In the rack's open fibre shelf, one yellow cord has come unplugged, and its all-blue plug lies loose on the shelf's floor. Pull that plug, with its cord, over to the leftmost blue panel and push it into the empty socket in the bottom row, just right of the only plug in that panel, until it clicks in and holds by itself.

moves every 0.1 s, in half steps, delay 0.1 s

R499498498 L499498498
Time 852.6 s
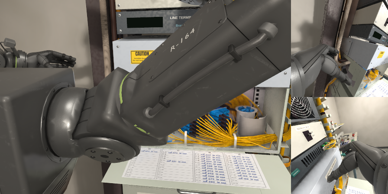C518 R554504402524554581597489478081t513490603i518589604m503590605r489590602l476588586e533492299 L435537445588546489474528408081t513510603i518411604m503411605r489410602l476412586e342579407

R499502498 L499502498
R497508497e500510500 L499508498e500510500
R497520497e500520500 L497520497e500522500
R499532496e500534500 L497532497e500534500
R499544498e500544500 L499544498e500544500
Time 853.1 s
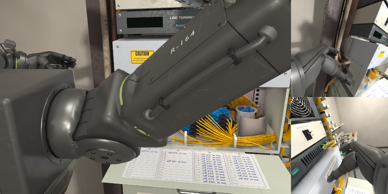C518 R553507402524554581597489478081t513490603i518589604m503590605r489590602l476588586e534495299 L434539445588546489474528408081t513510603i518411604m503411605r489410602l476412586e342581407

R499554498e501552502 L499554498e499554498
R499566498e504558502 L500566497e498562494
R499564498e503558500 L499564498e499562496
R500562497e503558500 L499562498e499560496
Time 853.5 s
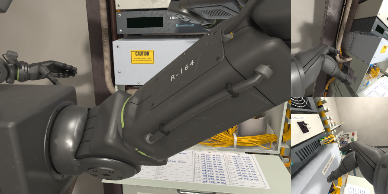C518 R553515403524554581597489478081t513490603i518589604m503590605r489590602l476588586e534503299 L435548445588546489474528408081t513510603i518411604m503411605r489410602l476412586e341590406

R499554496e500556500 L499554498e500556500
R497552497e500556500 L497554497e500556500
R497554497e500556500 L497554497e500556500
R499556498e501556502 L499556498e500558500
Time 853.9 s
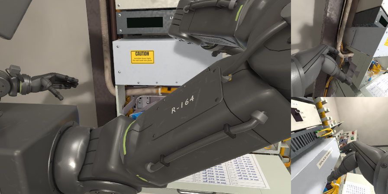C518 R554525402524554581597489478081t513490603i518589604m503590605r489590602l476588586e534512299 L434557445588546489474528408081t513510603i518411604m503411605r489410602l476412586e341599406

R499554498e501556502 L499554498e500556500
R499552498e500554500 L500552497e501554502
R499554498e500554500 L500554497e500554500
R499552496e500554500 L500554497e500554500
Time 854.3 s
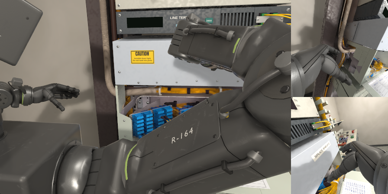C518 R554535403524554581597489478081t513490603i518589604m503590605r489590602l476588586e534521299 L435567445588546489474528408081t513510603i518411604m503411605r489410602l476412586e341608406

R499552496e500554500 L499552498e500554500
R499550498e500554500 L499550498e501552502
R499552498e498554501 L499552498e501554502
R499556498e501556502 L499556498e500558500
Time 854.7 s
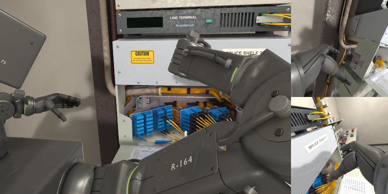C518 R554542402524554581597489478081t513490603i518589604m503590605r489590602l476588586e534530299 L435575445588546489474528408081t513510603i518411604m503411605r489410602l476412586e341617406

R499556498e500556500 L499556498e499558498
R499554498e500556500 L499554498e500556500
R499554498e500556500 L499554498e500556500
R497554497e500556500 L499556498e500556500
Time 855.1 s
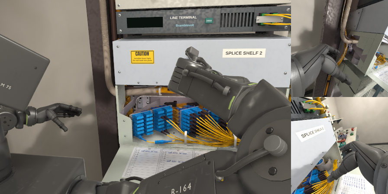C518 R554551402524554581597489478081t513490603i518589604m503590605r489590602l476588586e534539299 L435584445588546489474528408081t513510603i518411604m503411605r489410602l476412586e341626406

R497554497e500556500 L499554498e500556500
R499554498e500556500 L497554497e500556500
R500550497e498556501 L497550497e501554504
R500542497e496554501 L499542498e504550507
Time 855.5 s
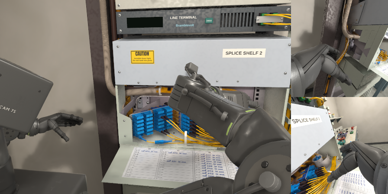C518 R553560402524554581597489478081t513490603i518589604m503590605r489590602l476588586e534548299 L434593445588546489474528408081t513510603i518411604m503411605r489410602l476412586e341635406

R499532498e497540500 L499532498e504538507
R499518498e498524501
hold
hold
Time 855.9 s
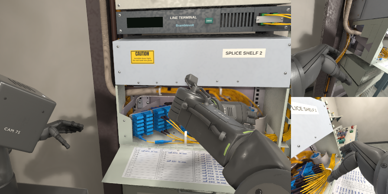C518 R554565403524554581597489478081t513490603i518589604m503590605r489590602l476588586e533553299 L434598445588546489474528408081t513510603i518411604m503411605r489410602l476412586e342640407

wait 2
Rm500498500
Ri498500500m500483498r500489501l500497502
Ri496500500m500460486r500467495l501480506
Ri496500500m501452466r501448473l505453495
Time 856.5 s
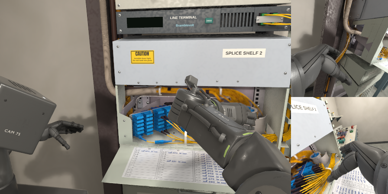C518 R554565402524554581597489478081t513490603i517589604m503579604r489583603l476586587e533553299 L434598445588546489474528408081t513510603i518411604m503411605r489410602l476412586e342640407

Ri497500500m502466461r502456458l506449471
Rm502486471r502478460l504467461
Rr501496478l501491470
Rl500500489
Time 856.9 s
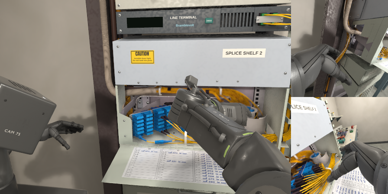C518 R554565402524554581597489478061t513490603i513589604m505537564r491533560l482532558e533553299 L434598445588546489474528408081t513510603i518411604m503411605r489410602l476412586e342640407

Rm500500499r500500497
R490504501497490500500l501500498
R479508503493474498500r500500499
R468512506490462498500
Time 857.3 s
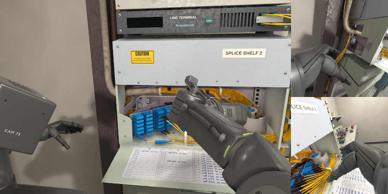C518 R552566403521555581598488483061t513489603i513589604m505537562r492534555l482532551e534555298 L434598445588546489474528408081t513510603i518411604m503411605r489410602l476412586e342640407

R464514508489454496500 L500500497
R464514510489452496500l500500499
R462516512489452496500
R462516512489452496500
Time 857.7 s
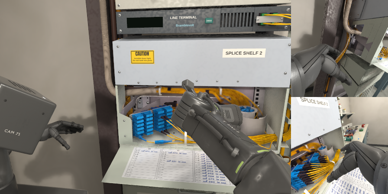C518 R547568404504559580599486506061t513489603i513589604m505537562r492534555l482532551e538562295 L434598445588546489474528408081t513510603i518411604m503411605r489410602l476412586e342640407

R461516510487452498500
R461516510487452498500
R461514510487452498500
R462514512487450498500
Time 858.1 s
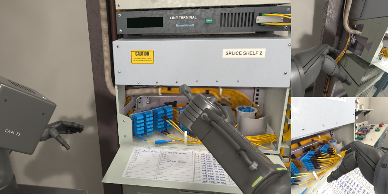C518 R540571406484565574594486532061t513489603i513589604m505537562r492534555l482532550e542569295 L435598445588546489474528408081t513510603i518411604m503411605r489410602l476412586e342640407

R462516512487450498500
R461516513487450498500
R461516513489452496500
R461516513489452496500
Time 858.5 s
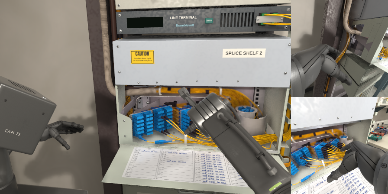C518 R534574408466570563581488557061t513489603i513589604m505537562r492534555l482532550e547575299 L435598445588546489474528408081t513510603i518411604m503411605r489410602l476412586e342640407

R461516513487452498500
R459516514487452498500
R459516514487452498500
R459516514487452498500
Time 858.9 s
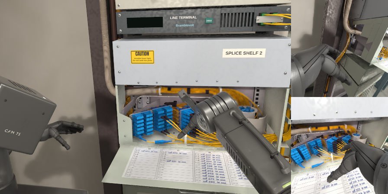C518 R526577410451575545561492579061t513489603i513589604m505537562r492534555l482532550e553580306 L435598445588546489474528408081t513510603i518411604m503411605r489410602l476412586e342640407

R459516514487452498500
R459516514487452498500e529530573
R459516514487452498500e520512562
R467512511492462499500
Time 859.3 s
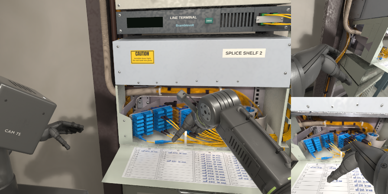C518 R521580412444578527540497591061t513489603i513589604m505537562r492534555l482532550e558585317 L435598445588546489474528408081t513510603i518411604m503411605r489410602l476412586e342640407

hold
hold
R496500498
hold
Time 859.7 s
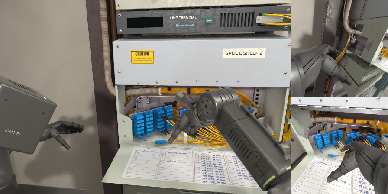C518 R517581413441579517528500596061t513489603i513589604m505537562r492534555l482532550e558584320 L435598445588546489474528408081t513510603i518411604m503411605r489410602l476412586e342640407

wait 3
R499498496
hold
hold
R497498497
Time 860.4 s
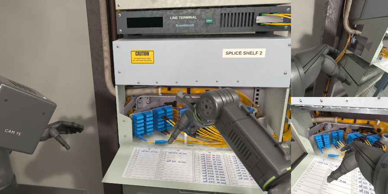C518 R517581413441579518528500596061t513489603i513589604m505537562r492534555l482532550e558585320 L435598445588546489474528408081t513510603i518411604m503411605r489410602l476412586e342640407

hold
hold
hold
R488506513503502500500t500504501i500497501
R477514531505506503500t500509501i500491501
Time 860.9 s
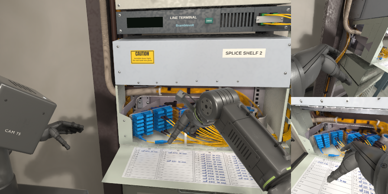C518 R517581413441579517528500596061t513489603i513589604m505537562r492534555l482532550e558584320 L435598445588546489474528408081t513510603i518411604m503411605r489410602l476412586e342640407

R467520545507508505500t500511501i500489501
R464522550508510506500t500513500i500488500
R465524552510510505500t500512500i500488500
R471528552510508505500t500512500i500487500
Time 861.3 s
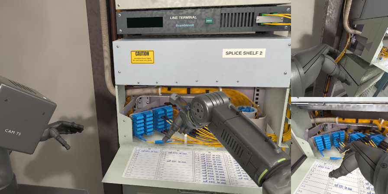C518 R512585421440576523533497594037t513505604i513573605m505537562r492534555l482532550e557577322 L435598445588546489474528408081t513510603i518411604m503411605r489410602l476412586e342640407

R483536547507506505500t500514500i500487500
R496540544t500512500i500488500
R502532530t500509500i500490500
Rt500507500i500495500
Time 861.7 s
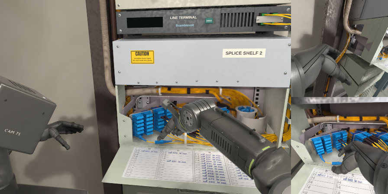C518 R510590428439575527535495594017t513518605i513560605m505537562r492534555l482532550e556573325 L434598445588546489474528408081t513510603i518411604m503411605r489410602l476412586e342640407

Rt500503500i500496500
R499500498t500503500
Rt500510497i501489497m500500499r500500499l500501499
Rt500502500i499500500m499500500r500500501l500501500
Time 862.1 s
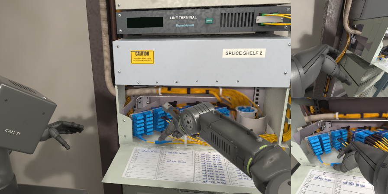C518 R510591429439574527535495593010t513523605i513555605m505537562r492534555l482532550e556573326 L435598445588546489474528408081t513510603i518411604m503411605r489410602l476412586e342640407

R499504498m500500501r500500501
R500512497500498500500m500500501
R500520497500496500500
R500526497r500500499
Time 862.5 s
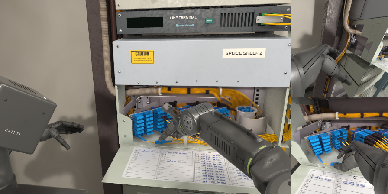C518 R511593429439574527535495594008t513525605i513554605m505537563r492534556l482533550e556574326 L434598445588546489474528408081t513510603i518411604m503411605r489410602l476412586e342640407

R500524497500496500500
hold
hold
hold
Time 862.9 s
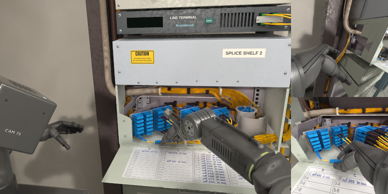C518 R511596429438574526533495594009t513524605i513555605m505537563r492534555l482533550e557576326 L435598445588546489474528408081t513510603i518411604m503411605r489410602l476412586e342640407

hold
Rt500503500i501497500
Rt500506500i501495500
hold
Rt500505500i500495500
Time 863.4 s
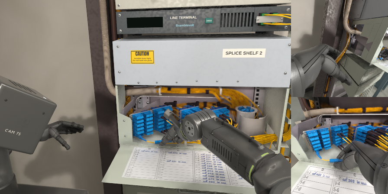C518 R511596429438574526533495594002t513529605i513551605m505537563r492534555l482533550e557577326 L435598445588546489474528408081t513510603i518411604m503411605r489410602l476412586e342640407

Rt500505500i500495500
Rt500505498i500495498m500500499
Rt501512495i502488495m500500497r500500498l500500498
Rt502519491i503482491
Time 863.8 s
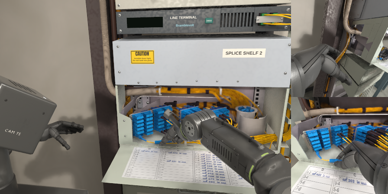C518 R511596429438574526533495594000t513530604i513549605m505537562r492534555l482533550e557577326 L435598445588546489474528408081t513510603i518411604m503411605r489410602l476412586e342640407

Rt502520491i503481491m500500497r500500497
Rm500500497l501500498
Rt503519492i499482491r500500498
Ri498482491m500500497r500500498l501500498
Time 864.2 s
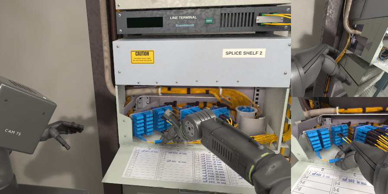C518 R511596429438574526533495594000t511533603i518548605m505537558r492534552l482533547e557577326 L435598445588546489474528408081t513510603i518411604m503411605r489410602l476412586e342640407

Rt506518492r500500498l500500498
hold
Ri503482492m500500498r500500498l500500498
hold
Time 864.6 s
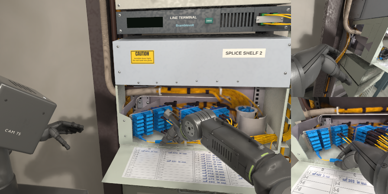C518 R511596429438574526533495594000t514532604i514548605m505537556r492533550l482533545e557577326 L435598445588546489474528408081t513510603i518411604m503411605r489410602l476412586e342640407

hold
R500494494500510500500i500481491m500501498r500501499l500501499
R502486493496524501500
R499480493493536501500
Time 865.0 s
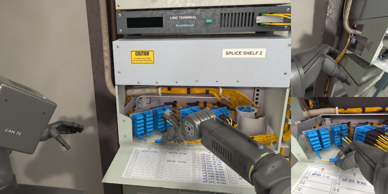C518 R511596429439574528537496593000t513532604i516548605m505538553r492534548l482534544e557575325 L435598445588546489474528408081t513510603i518411604m503411605r489410602l476412586e342640407

R495478497490544501500
R484482500490546498500t504519492r499501499l500501499e437382494
R474488507490546498500e423374509
R465494509492546497500
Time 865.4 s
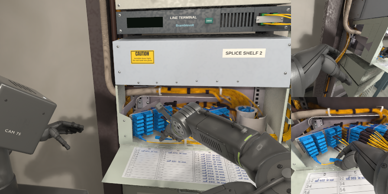C518 R510593429447576538559501581000t514532604i515548605m505538553r491535547l482535543e548558323 L435598445588546489474528408081t513510603i518411604m503411605r489410602l476412586e342640407

R460498511493546498500e417394536
R457502511493546498500e430418545
R461502510494546500500e443438553
R465502509493546501500e452454555
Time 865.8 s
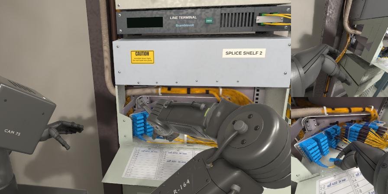C518 R504593431459579546577503564000t514532604i515548605m505538553r491535547l482535543e536543329 L434598445588546489474528408081t513510603i518411604m503411605r489410602l476412586e342640407

R471500507494546502500e458462555
R476500505494546502500e462470557
R477502504494546502500e464474559
R483502502496536501500e471482546
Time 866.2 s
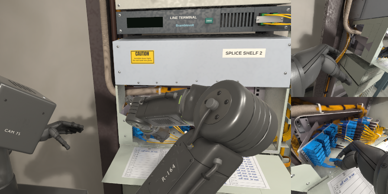C518 R500594433472580553592506539000t514532604i515548605m505538553r491535547l482535543e529537338 L434598445588546489474528408081t513510603i518411604m503411605r489410602l476412586e342640407

hold
hold
hold
hold
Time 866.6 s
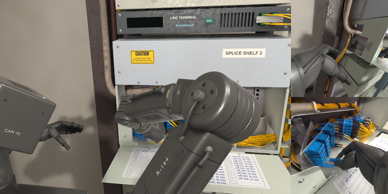C518 R499594433476581554594506533000t514532604i515548605m505538553r491535547l482535543e527536341 L434598445588546489474528408081t513510603i518411604m503411605r489410602l476412586e342640407

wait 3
R502498499
R502498499500502500500
hold
hold
R497500500500496500500e511508506
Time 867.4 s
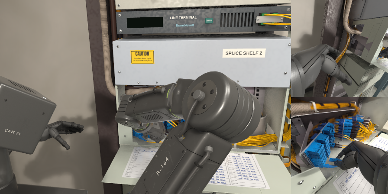C518 R499594433476581554594506532000t514532604i515548605m505538553r491535547l482535543e527536342 L434598445588546489474528408081t513510603i518411604m503411605r489410602l476412586e342640407

R497500503499490498500e521514508
R495500504497488500500e526520512
R497500505496486498500e527522513
R495502504497486497500
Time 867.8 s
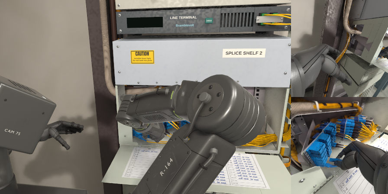C518 R499594434474582551592506538000t514532604i515548605m505538553r491535547l482535543e530539343 L434598445588546489474528408081t513510603i518411604m503411605r489410602l476412586e342640407

R495502504497486497500e526522512
hold
hold
R499498498500498500500
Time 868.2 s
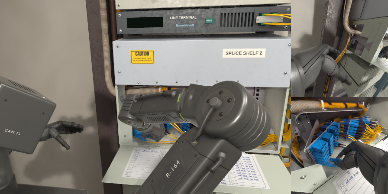C518 R498594435472583549590506543000t514532604i515548605m505538553r491535547l482535543e534541344 L434598445588546489474528408081t513510603i518411604m503411605r489410602l476412586e342640407

hold
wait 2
R497500500e504506507
R495500504500498500500e509510513
R494500505e512512516
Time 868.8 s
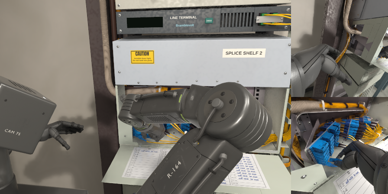C518 R498594435471583548590506544000t514532604i515548605m505538553r491535547l482535543e534542345 L434598445588546489474528408081t513510603i518411604m503411605r489410602l476412586e342640407

R494498508e510512518
R492498507
R492500507
hold
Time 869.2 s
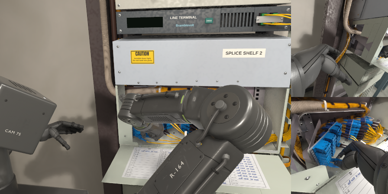C518 R497594436471583548590506544000t513532604i515548605m505538553r491535547l482535543e535544347 L435598445588546489474528408081t513510603i518411604m503411605r489410602l476412586e342640407

R497500503
hold
hold
hold
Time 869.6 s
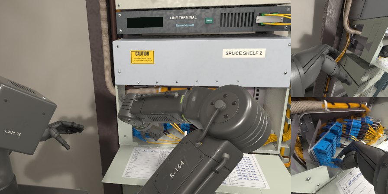C518 R497594437471583548590506544000t513532604i514548605m505538553r491536547l482535543e535544347 L435598445588546489474528408081t513510603i518411604m503411605r489410602l476412586e342640407

R494498502t506518492r500501499
hold
R494498505
R492500507e506506513
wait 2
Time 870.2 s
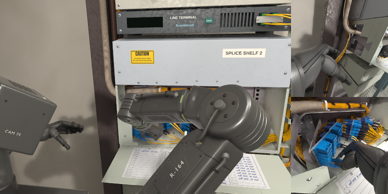C518 R497594437471583548590506544000t512532603i514548605m505538553r491536547l482535543e536544348 L435598445588546489474528408081t513510603i518411604m503411605r489410602l476412586e342640407

hold
Rt508518493
hold
hold
R496500501
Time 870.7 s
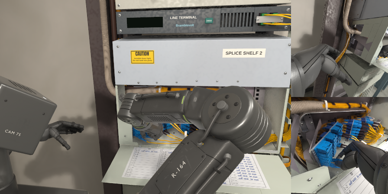C518 R497594437471583548590506544000t512532604i514548605m505538553r491536547l482535543e536544349 L435598445588546489474528408081t513510603i518411604m503411605r489410602l476412586e342640407

R497500500
R499500498
R499500496
R500500494
